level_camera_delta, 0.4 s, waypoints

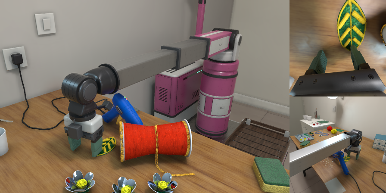R -163 418 574, 0 100 1, 92 0 -39, 63. Camera 437, 1 41 91, 100 -2 0

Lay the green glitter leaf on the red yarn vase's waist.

R499503500
